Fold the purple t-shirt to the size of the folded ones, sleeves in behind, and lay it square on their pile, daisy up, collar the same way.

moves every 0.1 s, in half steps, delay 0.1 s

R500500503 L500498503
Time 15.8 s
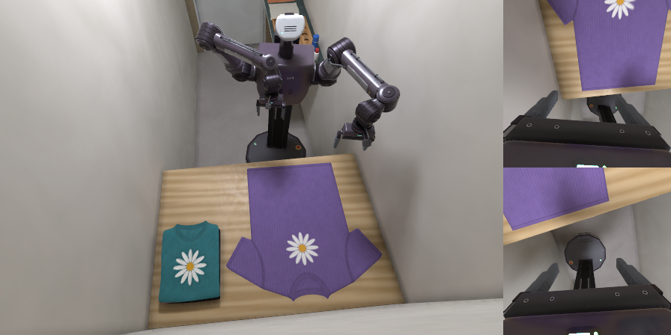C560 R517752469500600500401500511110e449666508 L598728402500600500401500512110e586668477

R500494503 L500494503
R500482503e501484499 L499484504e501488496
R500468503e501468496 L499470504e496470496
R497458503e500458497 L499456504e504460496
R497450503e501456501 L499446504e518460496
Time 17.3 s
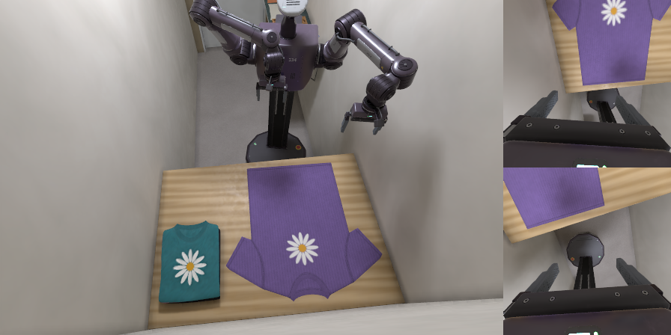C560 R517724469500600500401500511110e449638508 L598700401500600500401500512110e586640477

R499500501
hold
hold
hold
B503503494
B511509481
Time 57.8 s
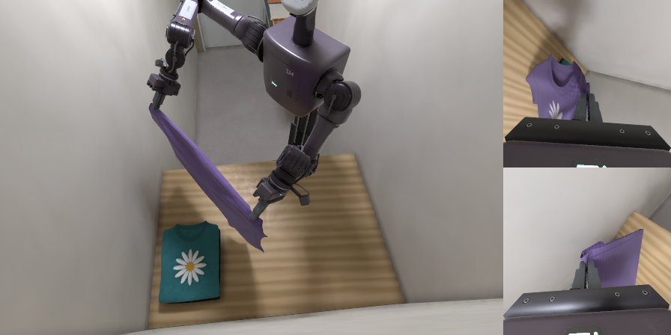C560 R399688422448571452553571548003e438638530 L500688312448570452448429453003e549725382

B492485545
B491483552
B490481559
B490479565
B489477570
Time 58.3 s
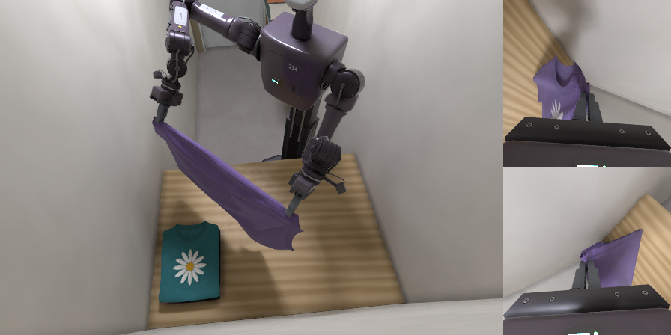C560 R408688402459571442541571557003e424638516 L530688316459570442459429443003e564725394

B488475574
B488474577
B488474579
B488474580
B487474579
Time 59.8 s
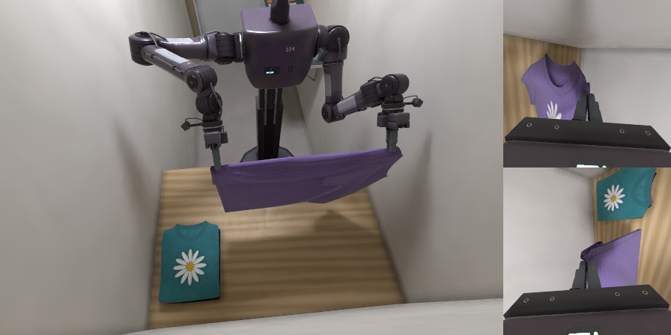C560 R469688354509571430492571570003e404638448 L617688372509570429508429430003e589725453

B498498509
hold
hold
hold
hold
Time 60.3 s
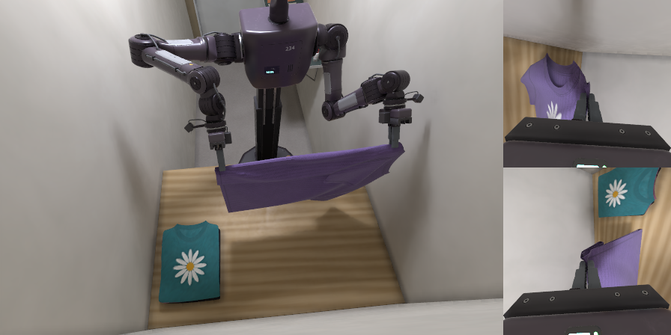C560 R471688354510571430491571570003e404638447 L619688374510570430509429430003e589725455

hold
hold
hold
hold
hold
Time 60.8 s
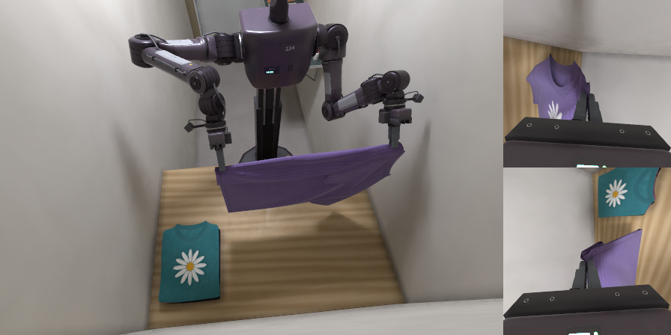C560 R470688354510571430491571570003e404638447 L619688374510570430509429430003e589725455

hold
hold
hold
hold
hold
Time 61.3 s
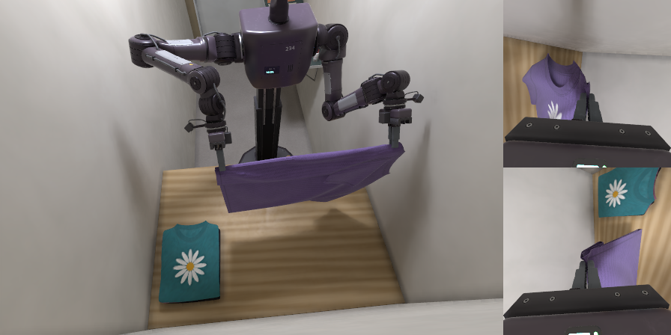C560 R470688354510571430491571570003e404638447 L619688374510570430509429430003e589725455

hold
hold
hold
hold
hold
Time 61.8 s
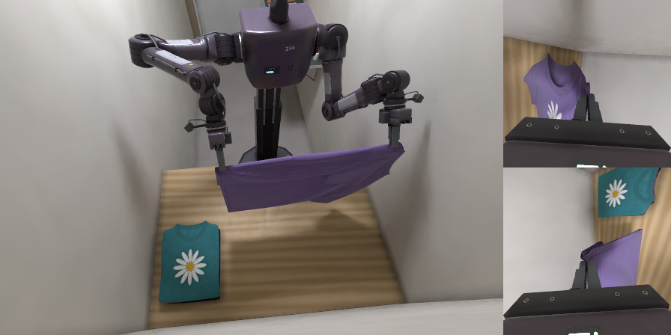C560 R470688354510571430491571570003e404638447 L619688374510570430509429430003e589725455

hold
hold
R501498499 L501498499
R500498494 L502498493
R502498490497500500500 L503498489497500500500
R503498486 L502498484
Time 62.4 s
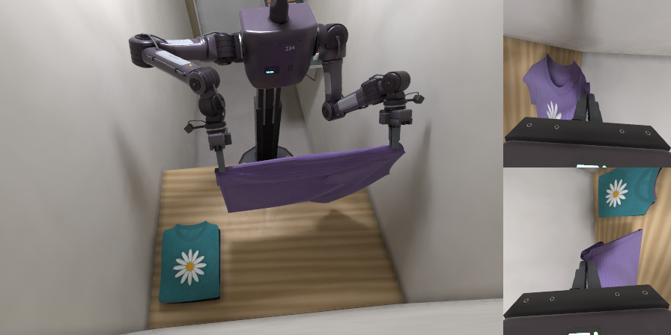C560 R470688352510570429491571570003e404638446 L619688372510570429509428431003e589724454

R502498482497500500500 L500498480497500500500
R500496477497500500500 L502498476497500500500
R500496472496500501500 L502498470496500499500
R502496467494500500500 L502498465494500500500
R502496462494500500500 L502496462494500500500
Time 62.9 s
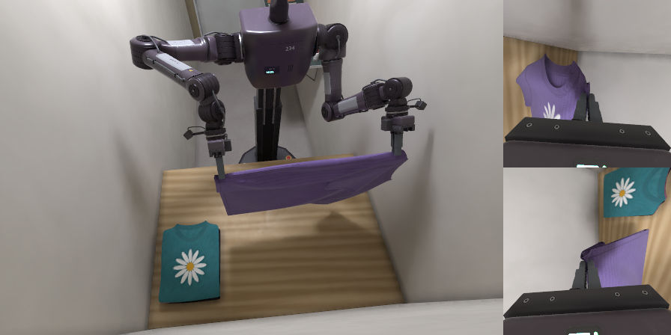C560 R471688344510568427491573568003e407637443 L619688364510568427509426433003e587723451

R501496458494500500500 L502496456494500500500
R501496455494500500500 L504496452493500498500
R502496451493500498500 L502498448493500498500
R502496448493502498500e526490472 L502496445493500498500
R502496445492502500500 L504496441492500500500
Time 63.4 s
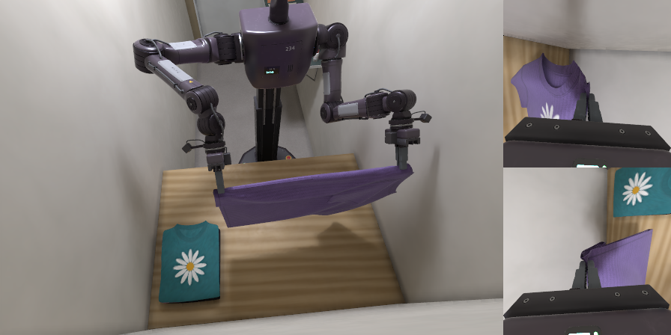C560 R471688330510564424493577564003e412636437 L619687349510564424508423437003e584718445

R501494443492500500500 L505496439492500500500
R501496443492500500500 L502496439493500498500
R502496442492500500500 L502494439493500498500
R504494443493500498500 L502494439492500500500
R502494445493500498500 L502496442492500500500
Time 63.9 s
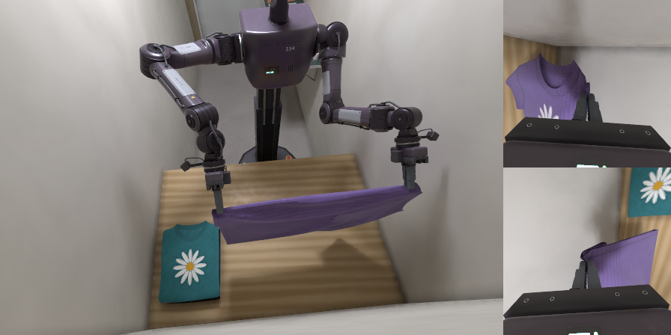C560 R471687313510559420493581559003e419636429 L620687331510559420507419442003e581710437

R501496443492502500500 L502496442492500500500
R501496443492502500500 L504496441492500500500
R502494445492500500500 L504494441492500497500
R502494448492500500500 L504494443493500498500
R502494451492500500500 L502496448492500500500
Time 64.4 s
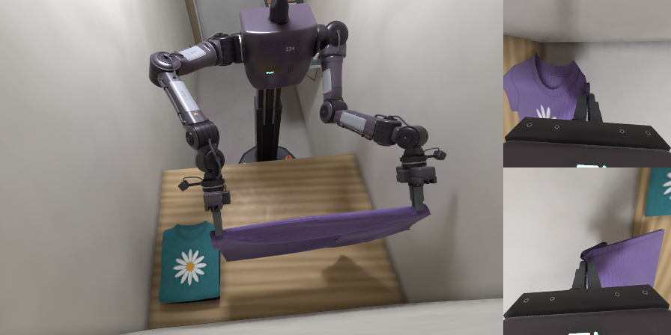C560 R471687296510554416494584553003e428638421 L620686313511553416506415447003e580701430

R501496455493500498500 L502496453492500500500
R501494460494500500500 L503496458494500500500
R502494465494502500500 L503494463494500500500
R502496467494502500500 L502496467494500500500
R500496472 L503496472496500499500
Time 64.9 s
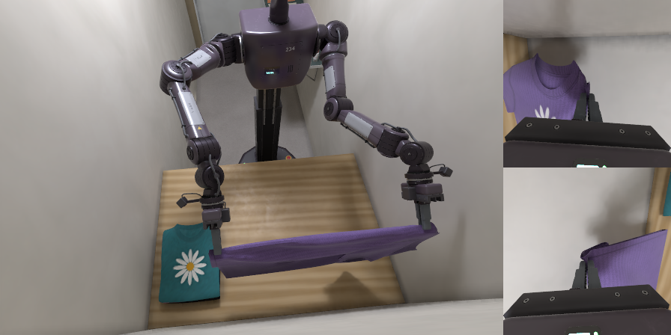C560 R472687283509550414495587549003e437642415 L620686300510549413506413451003e581692426

R500496477496500499500 L505496476496500499500
R500496483 L502496482
R502496487497500500500 L500496486497500500500
R500494492 L500496492497500500500
R501498496497500500500 L501498496
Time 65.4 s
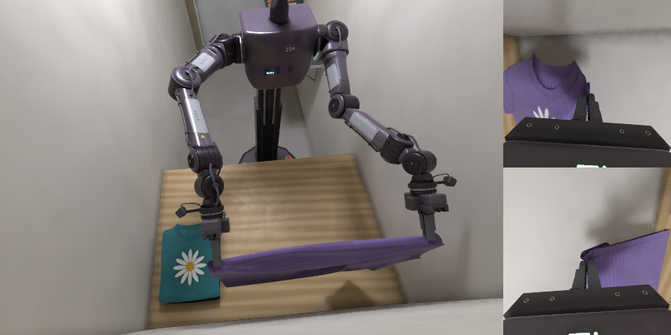C560 R472686277510548413495588548003e442644412 L621686293510547412505412453003e584686424

hold
hold
hold
hold
hold
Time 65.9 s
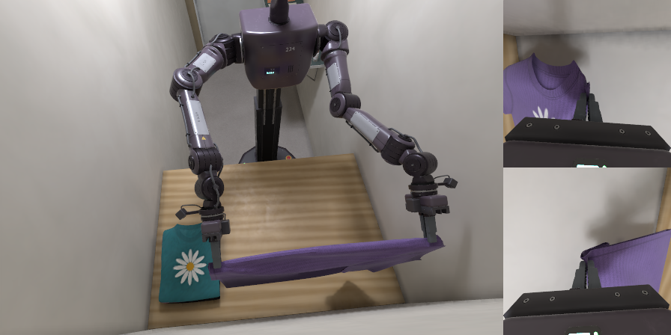C560 R472686277510547412496588547003e443645411 L621686293510547412505412454003e584685424

R500496506 L501498507
L506498509
hold
hold
hold
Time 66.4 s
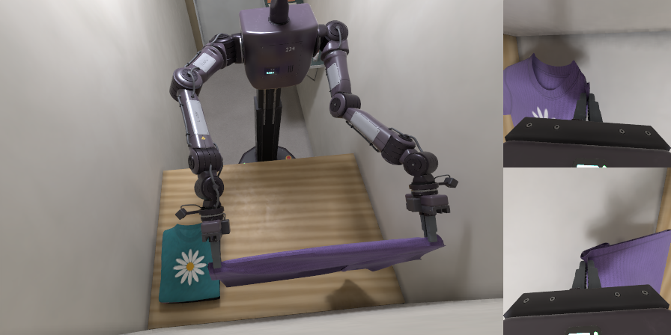C560 R472686277510547412496588547003e443645411 L621686293510547412505412454003e584685424

hold
hold
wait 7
Le521496502
Le534502506
Le532498505
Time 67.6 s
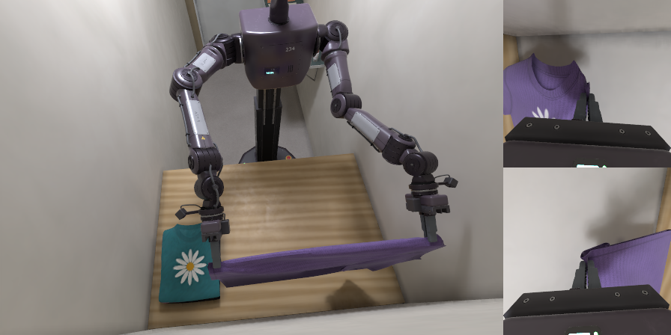C560 R472686277510547412496588547003e443645411 L621686293511547412505412453003e587687425

R501498507 L501498507e525496503
R500500511 L501502510
R498504513 L500506514
R497508517 L497506517
R497512523501500501500 L495510521500500500500
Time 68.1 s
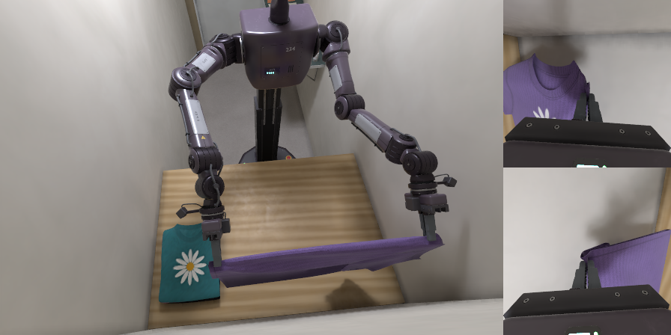C560 R472688278510547412496588547003e440645412 L621687295510547412505412454003e590691426

R497514525 L497516525
R498518530503500500500 L500520528503500500500
R500522534503500500500 L498524533
R497526537503500500500 L497526537503500500500
R495530541504500501500e487498507 L497530542504500501500
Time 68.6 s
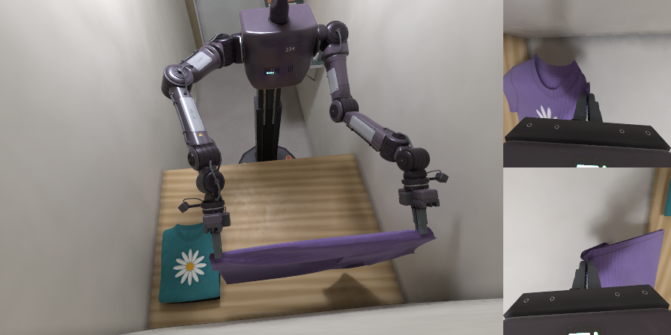C560 R471694286510550414495587549003e434645415 L620694302510549413505413451003e587700431

R497530545504500501500e486496508 L497530545504500501500
R498532549506500500500e481502510 L496532548506500500500
R496532551507500502500e481506510 L495532549507500502500
R496532551507500502500 L495534549507500502500
R495534549507500502500 L498534549507500502500
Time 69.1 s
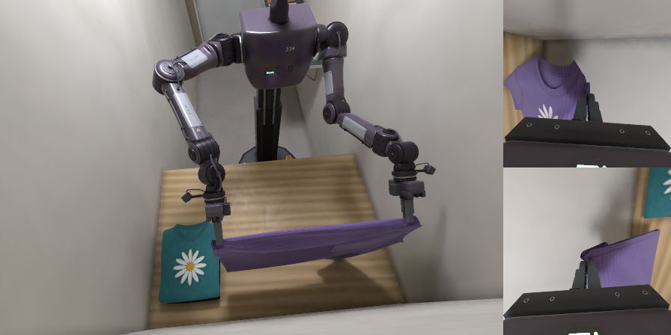C560 R470703298509555417494584554003e426644420 L619703315509554416506416446003e584711438

R495534549508500500500 L498534549507500502500
R496532551508500500500 L498534549508500500500
R496532551507500502500 L495534549508500500500
R496532551507500502500 L495532549507498502500
R496532551507500502500 L496534551507498502500
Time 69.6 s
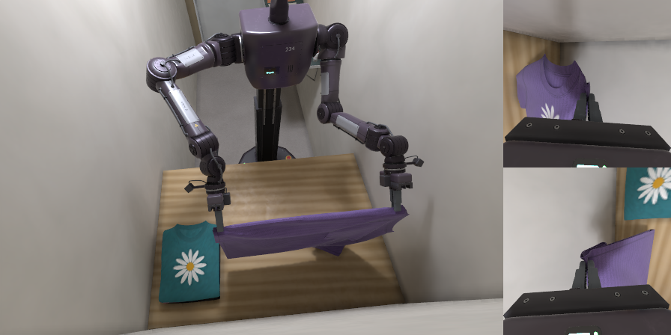C560 R468713311509561421494579560003e419645425 L617713328509560421506420440003e580720447

R495532549507500502500 L498534549507500502500
R498534549507500502500e483522508 L498534549507500502500e500522531
R496534548507500502500e481524510 L496534548506500500500e502520531
R496534548507500502500 L498536547506500500500
R496532548506500500500 L496536548507500502500
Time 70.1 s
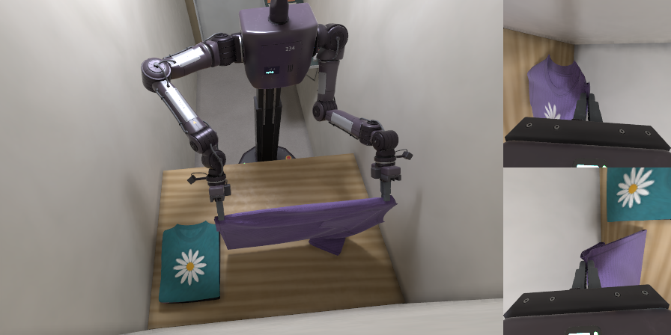C560 R467723324508566425493575565003e413649430 L616723341509565425507424435003e578727457

R498534549506500500500 L496536548507500502500
R496534548506500500500 L496536548506500500500
R496536548506500500500 L498536547506500500500
R496536548507500502500e489518511 L498536547507500502500
R498536547507500502500e489522511 L498536547
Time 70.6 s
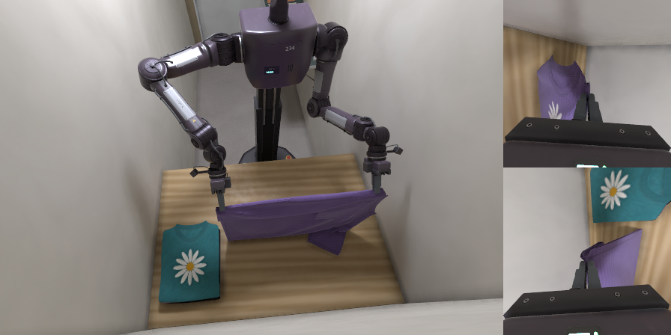C560 R465733337508570429493571570003e408653434 L615733353508570429507428431003e573732466

R498536547506500500500e490518510 L498536547506500500500
R497534545504500501500e491514508 L497538545507500502500e497512534
R497534545504500501500 L497538545e501512535
R498536547506500500500 L499536545504500501500e499510537
R498536547506500500500 L498538547506500500500e499508537
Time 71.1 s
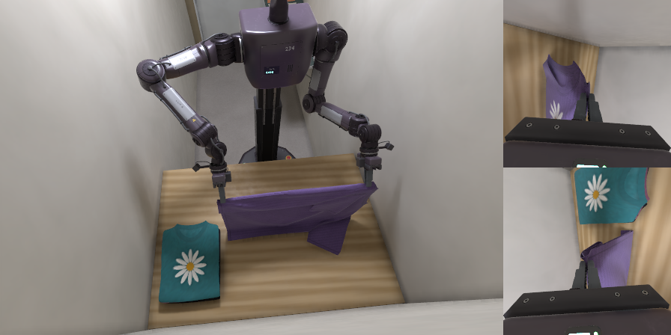C560 R464744349507574433493568573003e404658439 L613744365508573432508432427003e570735478

R498536547506500500500e491522511 L498538547506500500500e497506537
R497538545507500502500e490524513 L497538545506500500500e499506537
R497538545e494516508 L498538544504500501500e502506537
R498536544504500501500 L498540544504500501500e498504535
R498538544504500501500 L499540545506498500500e499502537
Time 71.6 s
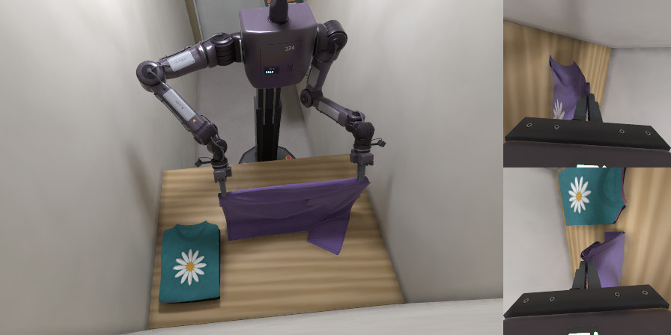C560 R463755361507577436492564576003e402662442 L612755377507576436508435424003e568737489

R497538545506500500500 L498540544506498500500e509502541
R497538545e493520513 L498540544504500501500e509502538
R497540542504500501500e493522510 L498540544504500501500
R497540542504500501500 L497540542504500501500
R498540541503500500500 L497542540504500501500
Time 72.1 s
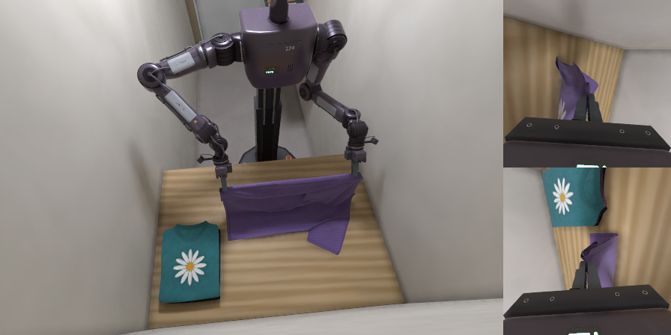C560 R462766373506580440492561579003e400667446 L611766389507579439509439422003e568737501

R498542541503500500500 L498542541504500501500
R498534535504500501500 L499536537503500500500
R498518521503500500500 L500520520503500500500
hold
R501498501
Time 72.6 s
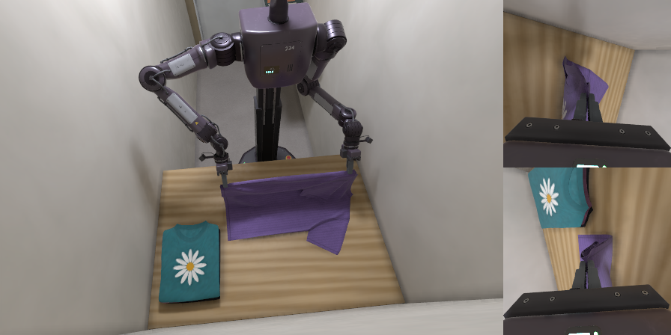C560 R461774380506581442492559580003e400669446 L610774395507581441509441420003e567736507

hold
L503498503
hold
R501498501
hold
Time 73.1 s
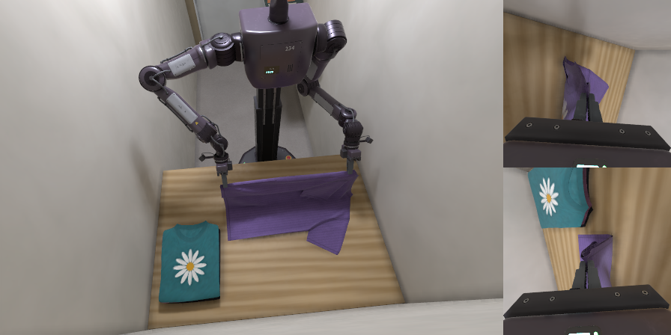C560 R461774379506581442492559581003e400669446 L610774395507581441509441420003e566736507

hold
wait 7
L501500504
R503502506 L501502507
R501506510 L501506510
R500512517501500501500 L501512516
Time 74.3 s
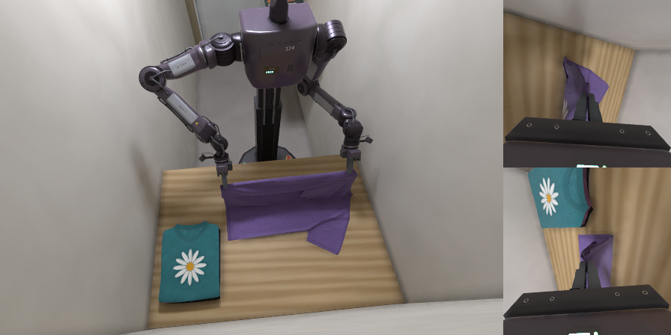C560 R461774379506581442492559581003e400669446 L610774396507581441509441420003e566736508

R498516521 L500518520
R498520527503500500500e500514506 L498522527503500500500
R498526533 L498528533
R497532537503500500500 L498532535503500500500
R498536538 L498536538
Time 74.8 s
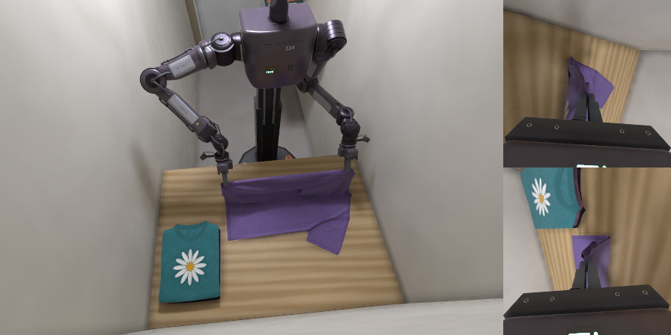C560 R461781386506582443492557582003e400672447 L609781402507582443509442419003e565734514

R498536538503500500500 L499538540503500500500
R498536541 L499538540504500501500
R499536540503500500500 L497538540
R497536540 L497538540503500500500e502490528
R497536540503500500500e504522501 L498538538503500500500e518490533
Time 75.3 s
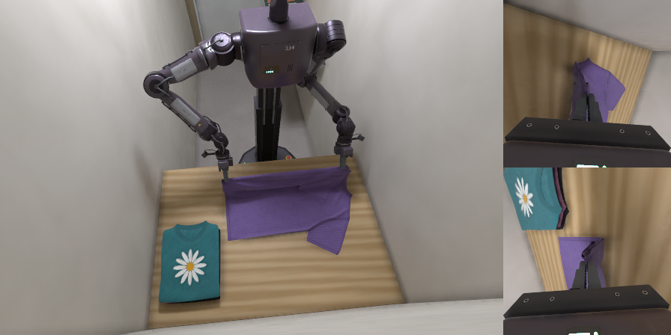C560 R460791396506584445492555583003e402676445 L608791413506583445509444417003e564731522

R498536538504500501500e504524501 L499538540503500500500e528490534
R498536538 L498538538503500500500e517492529
R498538538501500501500 L498540538e505492520
R498538538503498500500 L498540535503500500500
R497538537 L498540535504500501500
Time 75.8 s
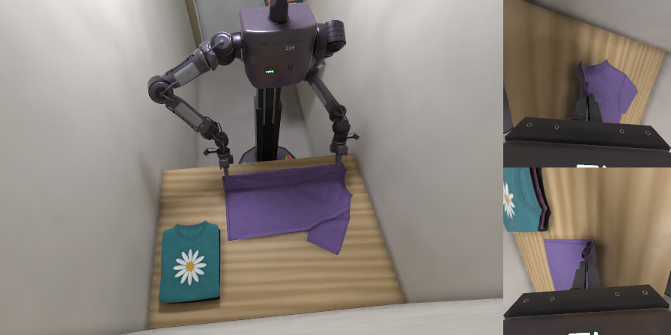C560 R459802407506585448491553585003e404683444 L607802423506585447509447416003e567729529

R497540537503500500500 L497540537
R498540535 L497540537503500500500
R498538535503500500500 L498540535
R498538535504500501500 L498540535503500500500
R498536533 L498538533
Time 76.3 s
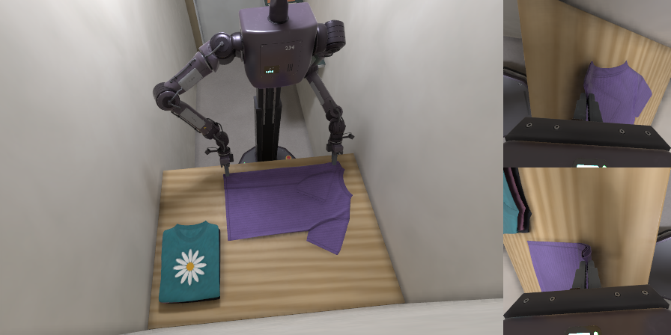C560 R458813416506586450491551586003e408691443 L606814432506586449509449415003e566727532

R498534530 L498534527
R498528524 L500528523
R501520518 L500522520
R501514513 L500516514
R501510510 L501510510
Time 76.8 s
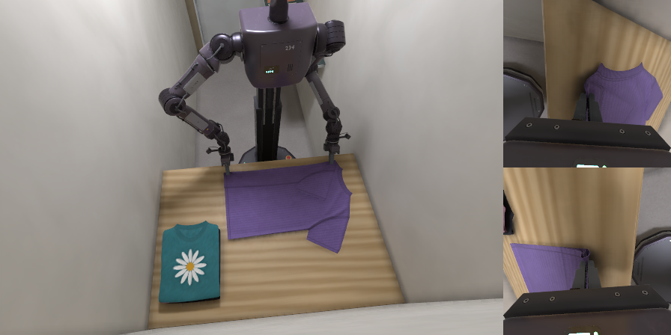C560 R457821422505587450491550586003e412697442 L606822438506586450509449414003e566727533

R500504506
hold
hold
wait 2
R499500501 L501502499
hold
